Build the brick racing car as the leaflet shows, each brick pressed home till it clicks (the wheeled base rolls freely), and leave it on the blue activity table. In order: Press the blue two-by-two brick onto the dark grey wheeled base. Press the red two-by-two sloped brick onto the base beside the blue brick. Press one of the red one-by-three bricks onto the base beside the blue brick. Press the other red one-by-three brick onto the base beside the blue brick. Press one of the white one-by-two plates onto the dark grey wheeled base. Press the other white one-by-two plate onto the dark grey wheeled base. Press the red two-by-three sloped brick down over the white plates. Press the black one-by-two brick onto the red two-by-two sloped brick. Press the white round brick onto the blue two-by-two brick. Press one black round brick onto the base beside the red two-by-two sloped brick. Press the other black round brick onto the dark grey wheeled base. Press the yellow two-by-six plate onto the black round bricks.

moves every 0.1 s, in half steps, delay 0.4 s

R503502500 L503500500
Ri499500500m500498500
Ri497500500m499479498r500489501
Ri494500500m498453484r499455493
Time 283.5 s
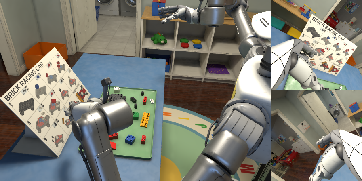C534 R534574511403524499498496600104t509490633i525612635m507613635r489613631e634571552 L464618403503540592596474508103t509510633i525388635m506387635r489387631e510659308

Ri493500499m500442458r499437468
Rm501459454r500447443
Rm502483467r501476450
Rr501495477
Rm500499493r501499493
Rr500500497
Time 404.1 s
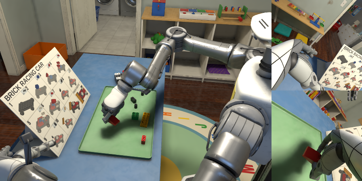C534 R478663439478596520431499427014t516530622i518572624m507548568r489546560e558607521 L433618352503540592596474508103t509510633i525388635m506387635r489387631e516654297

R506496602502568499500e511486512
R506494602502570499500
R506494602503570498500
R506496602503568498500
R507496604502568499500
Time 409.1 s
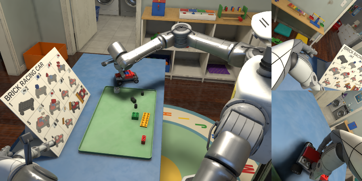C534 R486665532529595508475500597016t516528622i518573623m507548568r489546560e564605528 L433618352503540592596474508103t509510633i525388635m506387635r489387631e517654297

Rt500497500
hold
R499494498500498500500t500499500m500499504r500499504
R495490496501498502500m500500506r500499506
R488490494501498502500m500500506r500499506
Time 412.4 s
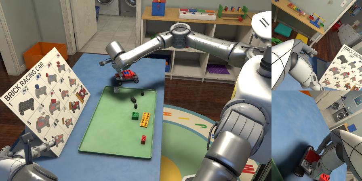C534 R482664531527596510473497596013t516531622i518571624m507548570r489546562e562604526 L433618352503540592596474508103t509510633i525388635m506387635r489387631e517654297

R504516499t501518495i503481492
R503516500t501518494m500501500
R503518500500498500500t501518494
Rt501518494
R506516501500500500500t501518495
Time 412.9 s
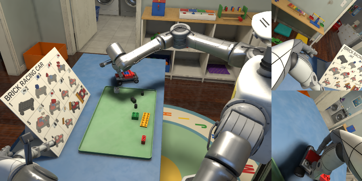C534 R482664530526596513472494596013t516531622i518572623m507548568r489547560e562605526 L433618352503540592596474508103t509510633i525388635m506387635r489387631e516654297

Rt501518495
Rt501519494
Rt501518494
Rt501518495
R504512502497500500500t501518495
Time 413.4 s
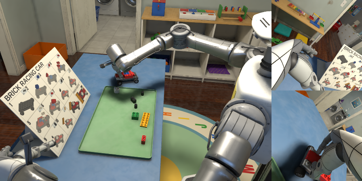C534 R482665530526595514472493596013t516531622i518572623m507549568r489547560e562605526 L433618352503540592596474508103t509510633i525388635m506387635r489387631e516654297

R504506502493502498500t501518495
R504502502492502499500t501509498i502490497
R503502500494500499500t500500499i500500501
Rt500499499i500501500
hold
Rt500498500i500502500
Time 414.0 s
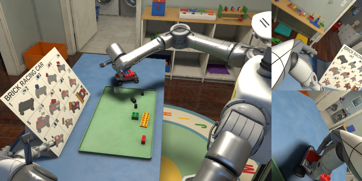C534 R482664531527596511473497596013t516531623i518571623m507549568r489547560e562605526 L432618352503540592596474508103t509510633i525388635m506387635r489387631e516654297

Ri500502500
Rt499495500i499506500m500500501r500500501
Rt499494500i499506500m500499505r500498505
Ri499504500m500499506r500497507
Rm499500506r500497507
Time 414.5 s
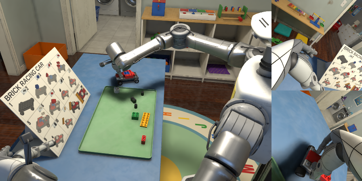C534 R482665530527596510473498596016t516529622i518574624m507549568r489547560e562605526 L432618352503540592596474508103t509510633i525388635m506387635r489387631e517654297

Rm499500506r500499506
Rm500499505
Rm500499504
Rr500500501
hold
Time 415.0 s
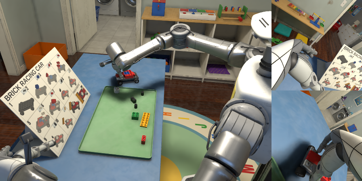C534 R482665530527596510473498596024t515523622i517579624m506548576r489543569e562605526 L433618352503540592596474508103t509510633i525388635m506387635r489387631e517654297

R503492500m500500501
R503476500
R503462500e499474496
R503458500e498470494
R503468500
R504486502
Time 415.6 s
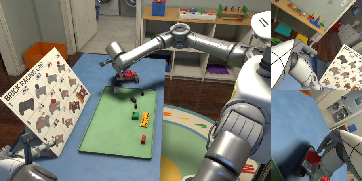C534 R482661530527596510473498596024t515523622i517579624m507547580r489543571e562604526 L432618352503540592596474508103t509510633i525388635m506387635r489387631e517654297

hold
R503500500
hold
hold
hold
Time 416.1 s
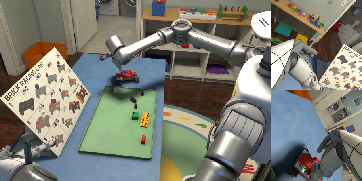C534 R483656531527596510473498596024t515523622i517579624m507547580r489543571e563599526 L432618352503540592596474508103t509510633i525388635m506387635r489387631e517654297

hold
R503500500
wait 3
Rt500499501i500501501
Rt498494507i499508508
Rt496483512i499521512
Rt495473510i500528508
Rt496475504i501523502
hold
hold
Rt500497499
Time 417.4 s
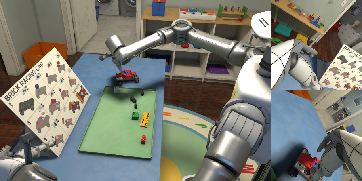C534 R483656530527596510473498596043t512512632i515595635m507547580r489543571e563599526 L433618352503540592596474508103t509510633i525388635m506387635r489387631e517654297

hold
R505502494500496500500t501505500i500497501
R508502487500488500500t502509501i500493501
R512502479500478500500t502511501i500490501
R516502471500470500500t502511500i500490500
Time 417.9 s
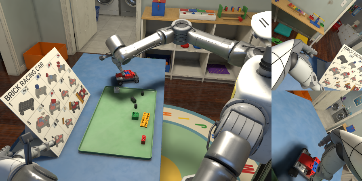C534 R483656531527596510473498596073t509491633i516612634m507547580r489543571e563599526 L433618352503540592596474508103t509510633i525388635m506387635r489387631e517654297

R518504464499464498500t502511500i500490500
R519504461499460498500t502511500i500490500
R521504457499456498500t502510500i500490500e523488521
R521504455499454498500t502511500i500490500e525484521
R521504457499456498500t502510500i500489500
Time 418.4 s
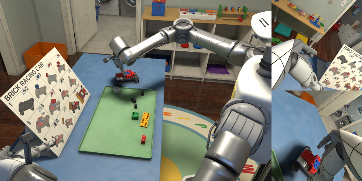C534 R485656524525596516453497588050t511506634i517598635m507547580r489543571e567598530 L433618352503540592596474508103t509510633i525388635m506387635r489387631e517654297

R521506457499456498500t502509500i500489500
R522506456499454498500t501507501i500489500
R522504456500454500500t501506501
R522504456500454500500t501506500i500495500
R522506459500454497500t500502500i499496500
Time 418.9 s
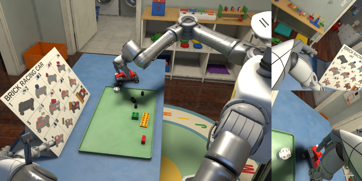C534 R489657514519595525424498565028t514520634i517583636m507547580r489543571e574596536 L433618352503540592596474508103t509510633i525388635m506387635r489387631e516654297

R522506459500454497500t500502499i500498499e521494515
R521504457499456498500t500506499i500493499m500500499r500500499e521494515
R522504456500456500500t500501500i500498500m500500499r500500501e521496515
R524506458500456500500t500505499i500495499m500500499r500500499
R521506457499454498500t500498500i500502500m500500501r500500501
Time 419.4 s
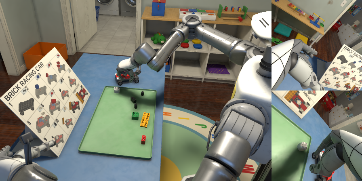C534 R494658502507595532403499524015t515528634i516573635m507547580r489543571e580596541 L433618352503540592596474508103t509510633i525388635m506387635r489387631e516654297

R521504457499454498500
R522504459500454500500
R522506462500456500500
R518504467500462500500
R516504471497468500500
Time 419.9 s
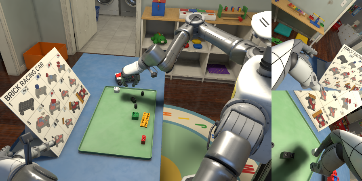C534 R498658491495594533401500487010t516532634i517570635m507547580r489543571e585596545 L433618352503540592596474508103t509510633i525388635m506387635r489387631e517654297

R514504475497474500500e506492501
R510502483500480500500e503490500
R507502490500486500500e502490499
hold
hold
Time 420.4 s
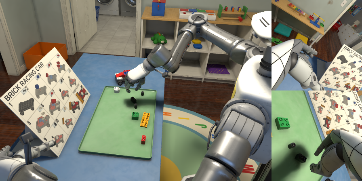C534 R502659482484594530411500454013t515530634i517571635m507547580r489543572e588596547 L433618352503540592596474508103t509510633i525388635m506387635r489387631e517654297

hold
hold
R501516502
R501532502
R502542503
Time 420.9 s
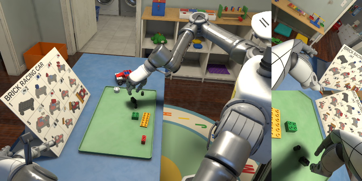C534 R503659480482594528416500446013t515530634i517571635m507547580r489543572e589596547 L433618352503540592596474508103t509510633i525388635m506387635r489387631e516654297

R502540503
R501532502
R502524499
hold
R503506500
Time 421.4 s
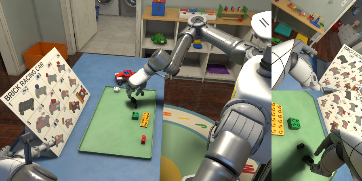C534 R503667480482594528415500447013t515530634i517571635m507547580r489543572e588602547 L432618352503540592596474508103t509510633i525388635m506387635r489387631e516654297

hold
Rt500502500i499498500
Rt501504500i500497500
hold
Rt500503500i500496500
Rt500502501
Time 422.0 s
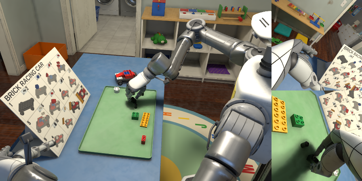C534 R503670480482594528415500447012t515531634i516570635m507547580r489543572e588604547 L433618352503540592596474508103t509510633i525388635m506387635r489387631e517654297

Rt500502500i500496500
Rt500503500i500496500
Rt501505500i501496500
Rt500501500i500499500
Rt500506498i501495498m500500498r500500498
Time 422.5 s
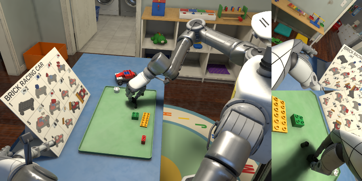C534 R503670480482594528415500447005t516535634i517565635m507547580r489543572e588604547 L433618352503540592596474508103t509510633i525388635m506387635r489387631e517654297

R503502500t501510496i502490496m500500496r500500497
Rt501512496i502488496r500500497
Rt501512496m500500497r500500497
Rt501512497m500500497r500500497
Rt501512496m500500497r500500497
Rt501512496m500500497r500500497
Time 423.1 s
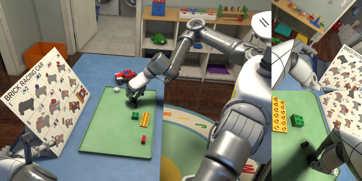C534 R503670480482594528415500447002t516537634i518564635m507547577r489543569e588604547 L432618352503540592596474508103t509510633i525388635m506387635r489387631e517654297

Rt501511496m500500497r500501497
R502490503t501511497m500500497r500501497
R502470506
R500456527500504500500t501511497m500500497r500501498
R496452562500510500500
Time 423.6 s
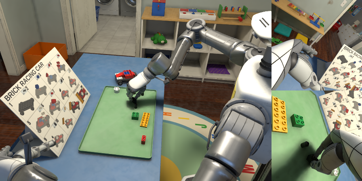C534 R503670480482594528415500447002t516537634i517564635m507547573r489544565e588604547 L433618352503540592596474508103t509510633i525388635m506387635r489387631e517654297

R492458598500516500500e551450519
R491464619500518500500t501511496m500501498r500501499
R489468627500520500500
R489468630500522500500
R491472626500522500500
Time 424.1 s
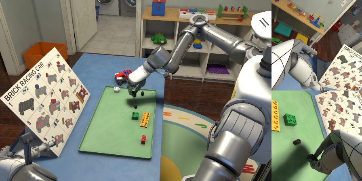C534 R502661489483594529413500451002t516537634i517564635m507548569r489545561e595595550 L432618352503540592596474508103t509510633i525388635m506387635r489387631e516654297

R491474616501520502500
R493482595501516502500e522482503
R497492570501512502500
R498500541
hold
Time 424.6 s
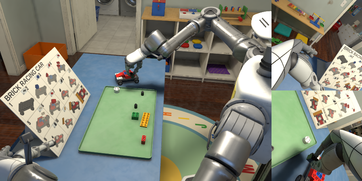C534 R499652525490594531405500469003t516537633i517564635m507549568r489546561e608589554 L433618352503540592596474508103t509510633i525388635m506387635r489387631e516654297

R502502503
hold
hold
R503510500
R504518502
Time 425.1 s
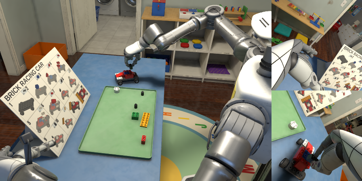C534 R498651535491594532403499474003t516537633i517564635m507549568r489546561e610588554 L432618352503540592596474508103t509510633i525388635m506387635r489387631e517654297

R504522502
R504522499501498502500
R504520499
R503516500
R503514500
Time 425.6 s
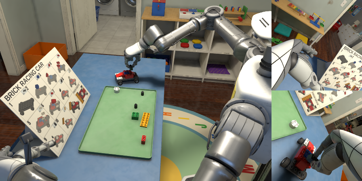C534 R498653535491594532403499474003t516537633i517564635m507549568r489546561e610590554 L433618352503540592596474508103t509510633i525388635m506387635r489387631e516654297

R503512500
hold
hold
hold
R503500500
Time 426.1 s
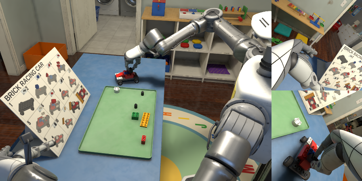C534 R498657535490594533404499473003t516537633i517564635m507549568r489546561e610593555 L433618352503540592596474508103t509510633i525388635m506387635r489387631e517654297

R502498499
R502498499
R500498500
R501502502
R503504500
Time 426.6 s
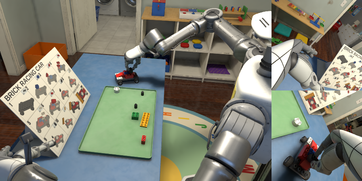C534 R498657535490594533404499473003t516537633i517564635m507549568r489546561e610592555 L432618352503540592596474508103t509510633i525388635m506387635r489387631e516654297

R503506500
R503506500500502500500
hold
hold
hold
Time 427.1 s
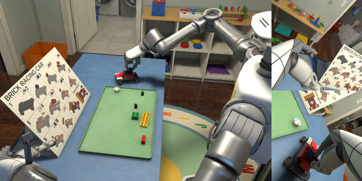C534 R498657535490594533404499473003t516537633i517564635m507549568r489546561e609593555 L433618352503540592596474508103t509510633i525388635m506387635r489387631e516654297

R503504500t502513497i502486495
R500506500t503517495i503482493
R503508500
R503510500t503518494i503482493
R504512502t503518494
R503512500
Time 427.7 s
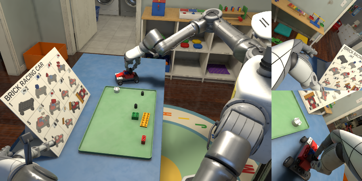C534 R498657535490594533403499474003t516537634i517563635m507549568r489546561e609593555 L433618352503540592596474508103t509510633i525388635m506387635r489387631e517654297

hold
hold
R503504500
R503500500
hold
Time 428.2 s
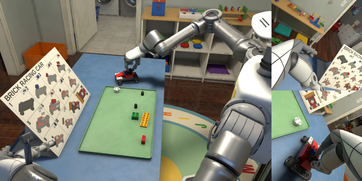C534 R498658535490594533403499474002t516537634i517563635m507549567r489546561e609594555 L433618352503540592596474508103t509510633i525388635m506387635r489387631e516654297

hold
hold
hold
hold
Rt502514496i502486495
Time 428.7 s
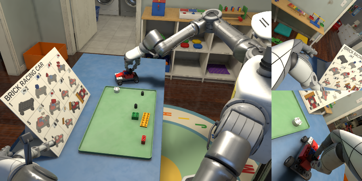C534 R498658535490594533403499474002t516537634i517563635m507549567r489546561e609593555 L432618352503540592596474508103t509510633i525388635m506387635r489387631e516654297

Rt501505499i501495499
Rt500499500i500501500
hold
Rt500499500i500501500
hold
Rt500497500i500503500
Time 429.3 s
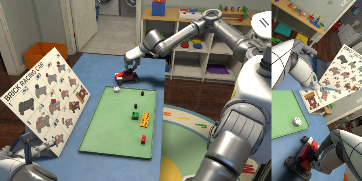C534 R498658535490594533403499474006t516535634i517565635m507549567r489546561e609593555 L433618352503540592596474508103t509510633i525388635m506387635r489387631e517654297

Rt499496499i499504499
Rm500500501r500500501
Rt500498500i500502500m500500502r500498505
R503498500i500501501m500499508r500497507
R500482497i500501501m500499505r500498507
R496466488t500497500i500503500m500499508r500499505
R479470458500504500500t499494500i500506500m500500506r500500503e463476483
